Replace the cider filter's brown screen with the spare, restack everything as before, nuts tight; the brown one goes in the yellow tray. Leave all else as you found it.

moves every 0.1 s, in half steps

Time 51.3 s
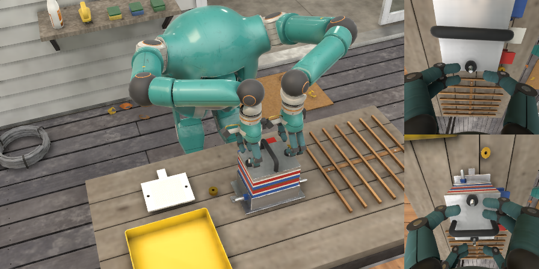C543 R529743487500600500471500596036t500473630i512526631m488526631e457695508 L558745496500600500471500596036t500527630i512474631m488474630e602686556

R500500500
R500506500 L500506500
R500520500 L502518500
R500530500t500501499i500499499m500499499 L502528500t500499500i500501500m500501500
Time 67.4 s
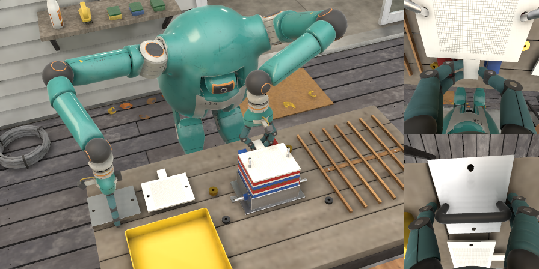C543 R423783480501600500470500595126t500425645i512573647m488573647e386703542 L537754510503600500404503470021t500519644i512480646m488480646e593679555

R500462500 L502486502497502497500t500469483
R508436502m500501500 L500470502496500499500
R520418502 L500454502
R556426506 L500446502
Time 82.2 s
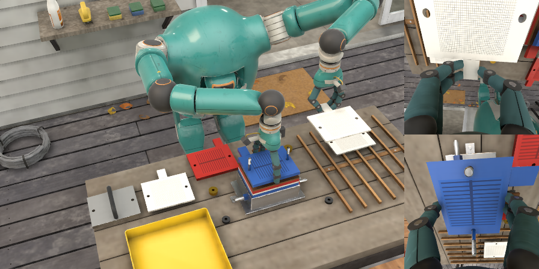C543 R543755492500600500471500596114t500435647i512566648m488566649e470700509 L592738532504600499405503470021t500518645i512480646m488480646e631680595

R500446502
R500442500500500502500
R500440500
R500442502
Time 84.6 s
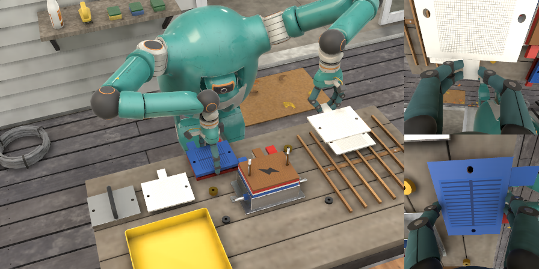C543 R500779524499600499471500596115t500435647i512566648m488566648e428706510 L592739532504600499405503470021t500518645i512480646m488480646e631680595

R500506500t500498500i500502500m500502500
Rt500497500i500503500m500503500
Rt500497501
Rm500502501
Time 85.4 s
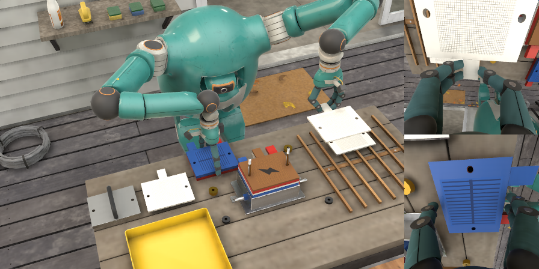C543 R500779524499600499471500596126t500427646i512571647m488572647e428706510 L592738532504600499405503470021t500518645i512480646m488480646e631680595

R500470500500498500500t500502499i500497499m500498499
R500464500500494500500t500511500i500489500m500489500
R500458500500486500500t500511500i500489500m500489500
R500452500500474500500t500510500i500489500m500489500
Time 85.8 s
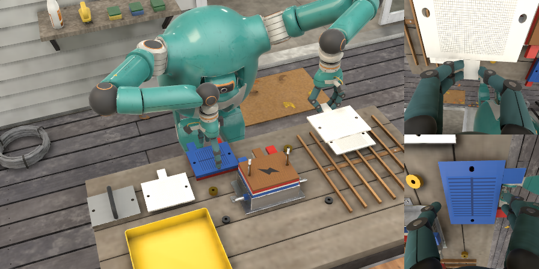C543 R500771524499600499466501594111t500435646i512563647m488563647e427703511 L592738532504600499405503470021t500519645i512481646m488481646e631680595

R500448498500464502500t500507499i500490499m500489499
R503446497500460502500t500506499i500490499m500489499
R505450497500458502500t500505500i500489500m500489500
R511456494500458502500t500507500i500488500m500487500e508480502 Li500527487m500526488
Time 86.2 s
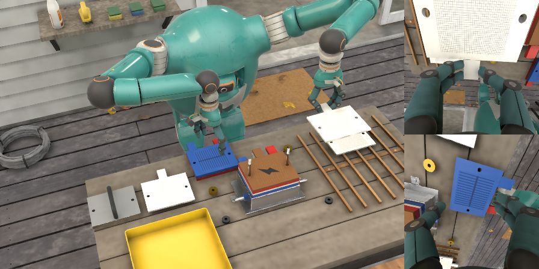C543 R500760524499600499440500580091t500443645i512551646m488551646e427698512 L592738532504600499405503470021t500519645i512481646m488481646e631680595

R521464490502458500500t500508500i500487500m500487500e523484499
R532474484502458500500t500509500i500488500m500488500
R539482480500458502500t500509500i500488500m500488500
R544488477500458502500t500509500i500488500m500488500
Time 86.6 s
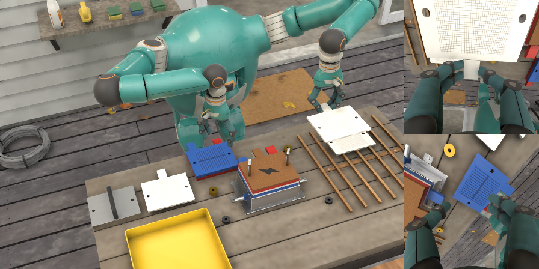C543 R507753521498600500417499556067t500453646i512537647m488536646e433696510 L592738532504600499405503470021t500519645i512481646m488481646e631680595

R549492474500458500500t500509500i500488500m500489500
R551494474500458500500t500509500i500495500m500495500
R548494476500458500500t500512500i500495500m500496500
R548496478500458502500t500512500i500498500
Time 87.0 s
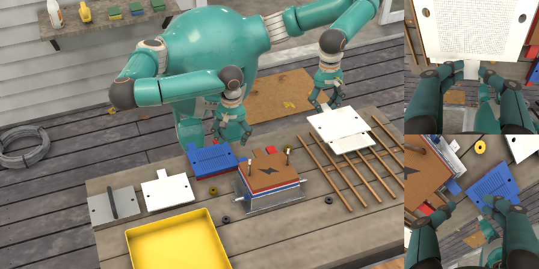C543 R517752515498600500404498527046t500464646i512527647m488527646e444698508 L592738532504600499405503470021t500519645i512481646m488481646e631680595

R547498480500460502500t500503499i500496499m500496499
R544502485500464500500t500513496i500488497m500488497
R541504488500466500500t500504499i500498500m500498500
R536508493500468500500t500514497i500492498m500493498
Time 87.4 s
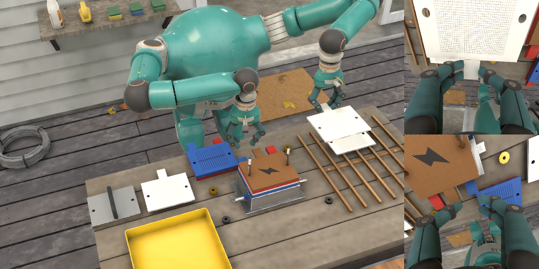C543 R527752512497600500400497499026t500476644i512519645m488519645e454700507 L592738532504600499405503470021t500519645i512481646m488481646e631680595

R535510497500470500500t500498502i500506502m500506502
R533512501500474500500
R528512502500478500500
R522510503500482500500i500503500
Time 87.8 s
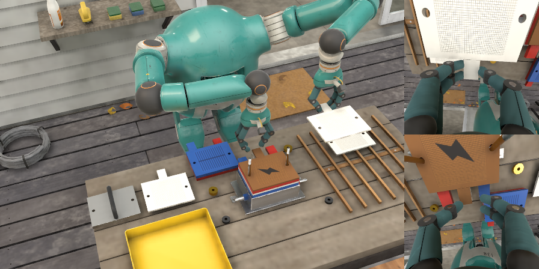C543 R535754511497600500402497478032t500475645i512524647m488524647e461702507 L592738532504600499405503470021t500519645i512481646m488481646e631680595

R516508501500486500500m500501500
R510506500500492498500
R506504499500494498500
hold
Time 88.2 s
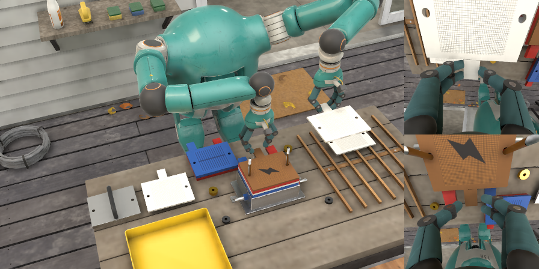C543 R537756512498600500404498471034t500474645i512525646m488525647e463703507 L592738532504600499405503470021t500519645i512481646m488481646e631680595

hold
hold
R500516500
R502532500498502500500
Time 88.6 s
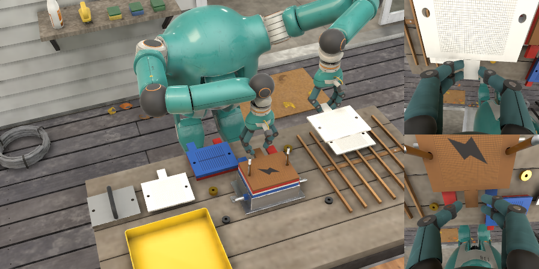C543 R537758512498600500404498470034t500474645i512525646m488525647e463704507 L592738532504600499405503470021t500519645i512481646m488481646e631680595

R502534500
R500524500t500504500i500496500m500496500e498502500
R500514500t500505500m500495500
R500504500500498500500t500505500i500496500m500495500
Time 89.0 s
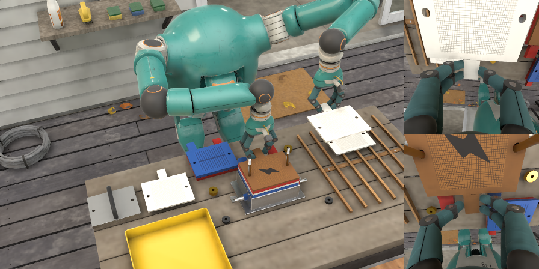C543 R538762511498600499404498471027t500478645i512522646m488522647e464705506 L592738532504600499405503470021t500519645i512481646m488481646e631680595

Rt500505500i500496500m500495500
Rt500499500i500495500m500499500
R500500500500502500500t500507498i500495499m500494498
Rt500520491i500486495m500484494
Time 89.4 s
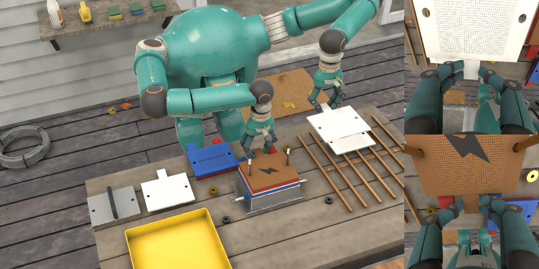C543 R538762512498600499404498471024t500479646i512520647m488520647e464705506 L592738532504600499405503470021t500519645i512481646m488481646e631680595

Rt500532483i500478490m500476489
Rt500533482i500475489m500474489
R500498500t500533482i500474489m500473488
R500494502497500497500
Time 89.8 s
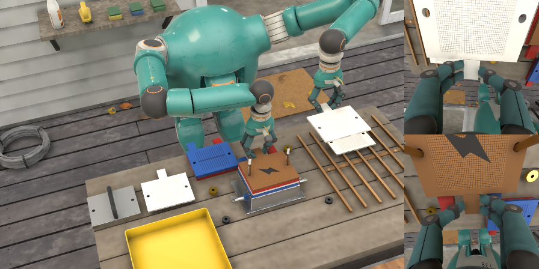C543 R538762512498600499404498471021t500481644i512519646m488519646e464705506 L592738532504600499405503470021t500519645i512481646m488481646e631680595

R498486502493500494500
R498466500i500474488
R500446500
R500436500
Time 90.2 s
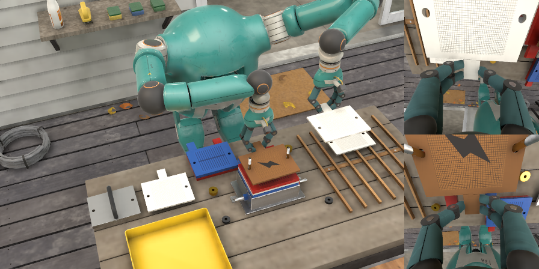C543 R537754512500600496404499471021t500481644i512520646m488519646e462702507 L592738532504600499405503470021t500519645i512481646m488481646e631680595

R500436500
R500438500
R498440498
R491450492
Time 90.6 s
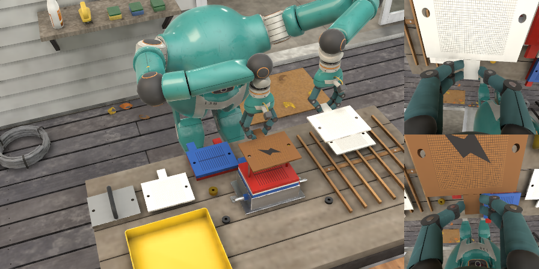C543 R537740511500600496404499471021t500481644i512520646m488519646e463695509 L592738532504600499405503470021t500519645i512481646m488481646e631680595

R486462487
R479480481
R471496473
R450502455
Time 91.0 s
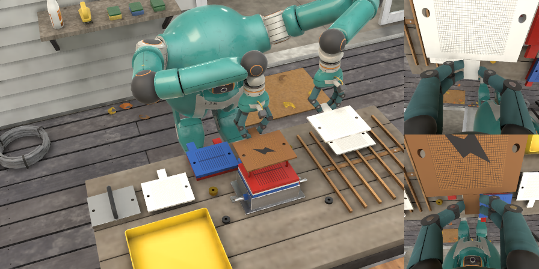C543 R532737506500600496404499471021t500481644i512519646m488519646e459693509 L592738532504600499405503470021t500519645i512481646m488481646e631680595

R428502433
R408504415
R397508406498500502500
R396518404
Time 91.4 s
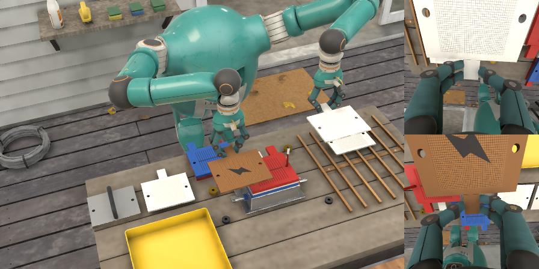C543 R511738487500600496404499471021t500481644i512520646m488519646e442697508 L592738532504600498405503470021t500519645i512481646m488481646e631680595

R399530407e433518508
R401546409500498502500e439524509
R402558411e452528506
R404564412e458532505
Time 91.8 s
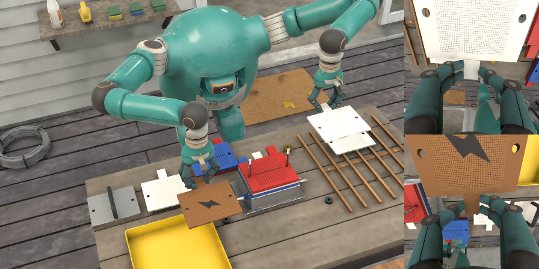C543 R490749467500600496405499470021t500481644i512520646m488519646e429702510 L592738532504600498405503470021t500519645i512481646m488481646e631680595

R408568415e468530505
R409572417
R418570425
R438564446
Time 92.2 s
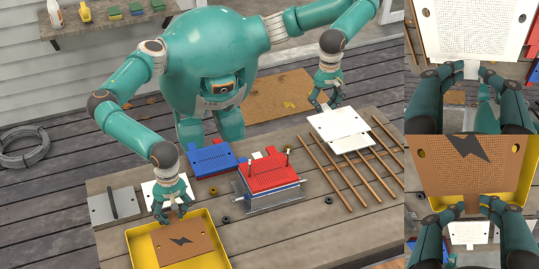C543 R471764449501600496404500470021t500481644i512520646m488519646e424709510 L592738532504600499405503470021t500519645i512481646m488481646e631680595

R462554465500498502500
R485530484
hold
R500498500
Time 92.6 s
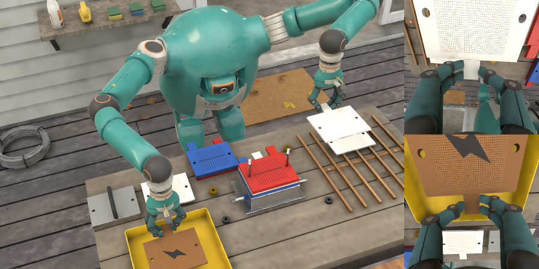C543 R468770446500600496405499469021t500481644i512520646m488519646e424713510 L592738532504600499405503470021t500519645i512481646m488481646e631680595

hold
R502500498498502500500
R510506494498506500500
R517514487498510502500
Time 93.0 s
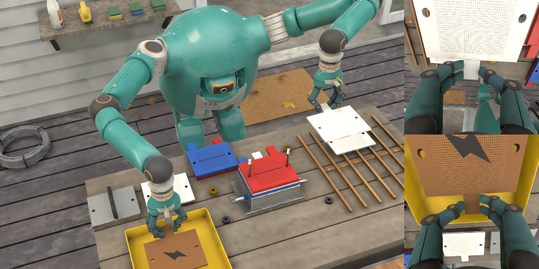C543 R469771445500600495404499472021t500481644i512520646m488519646e425713510 L592738532504600499405503470021t500519645i512481646m488481646e631680595

R520518484498514502500
R518520483498512502500
R510536490500508502500
R503552497t500525488i500479491m500479492
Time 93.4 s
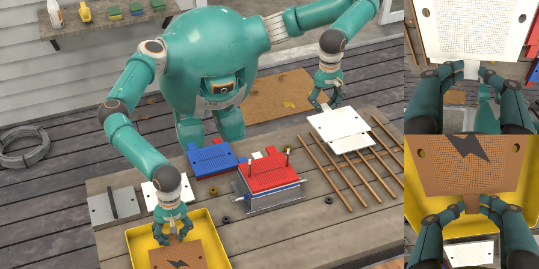C543 R473778443498600495402497480021t500481644i512520646m488519646e431716508 L592738532504600499405503470021t500519645i512481646m488481646e631680595

R500544500504500499500t500509497i500493498m500493498
R498524500507500497500t500499500i500501500m500501500
R500512502507500497500t500498500i500502500m500502500
Rt500497500i500503500m500503500
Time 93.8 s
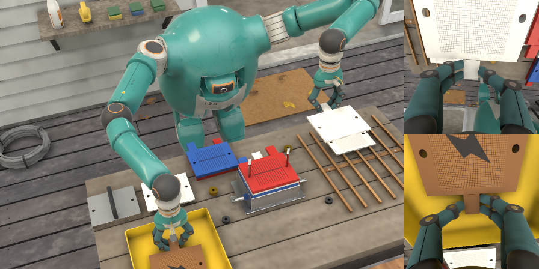C543 R472782442500600499402500480026t500479645i512522646m488522646e433719507 L592738533504600498405503470021t500519645i512481646m488481646e631680595

Rt500497500
Rt500497500i500502500m500503500
R498504500i500502500
R498486500t500497500i500503500
R500464502m500503501
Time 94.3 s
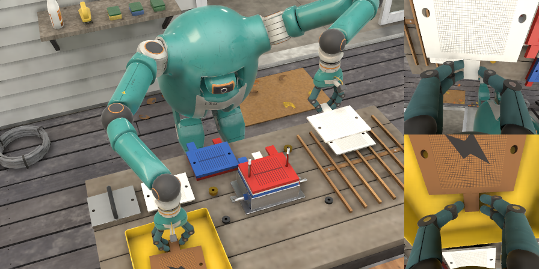C543 R472781442499600499402499480030t500476644i512524646m488524646e433719507 L592738532504600499405503470021t500519645i512481646m488481646e631680595

R498436510t500499501m500501501
R495422525t500499501
R490444557500498500500
R485478587
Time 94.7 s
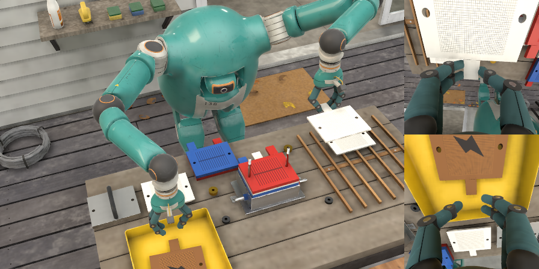C543 R471767449499600499402499479034t500475645i512525646m488525647e426712509 L592738532504600499405503470021t500519645i512481646m488481646e631680595

R479494608500498502500t500499500
R477496626500496502500e407476552
R474498638502496500500e411470563
R474500642502496498500
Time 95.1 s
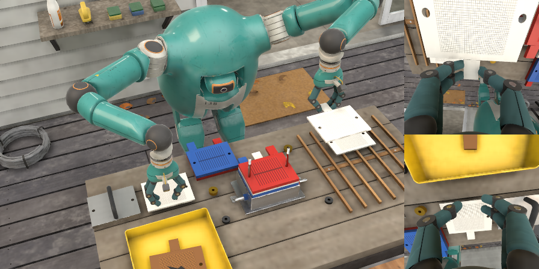C543 R466767475498600498403498477034t500474645i512525646m488525647e406707521 L592738532504600498405503470021t500519645i512481646m488481646e631680595

R475506636502496500500
R478514620 L500498500498500500500
R482526603504498501500
R486534585
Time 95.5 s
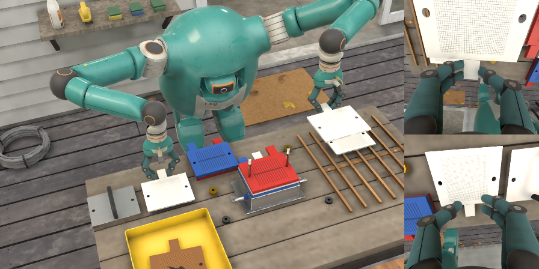C543 R460770502497600498403497475034t500474645i512525646m488525647e393704533 L592738533504600498405503470021t500519645i512481646m488481646e632681596

R489534561502498500500
R494524540
R495514522502498498500
R498506510
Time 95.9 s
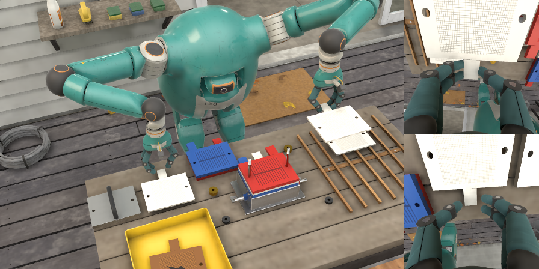C543 R459775512498600499404497474034t500474645i512525646m488525647e390704537 L592738533504600498405503470021t500519645i512481646m488481646e632681596

hold
hold
hold
R503516495
R506530491
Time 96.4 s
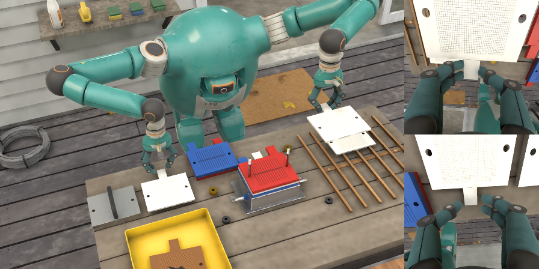C543 R459777512498600500404498473034t500474645i512525646m488525647e390704536 L592738533504600498405503470021t500519645i512481646m488481646e632681596

R506530493
R502524498t500503500i500497500m500495499
R500514500t500504500i500491500m500494499
Rt500504500i500494500m500495500
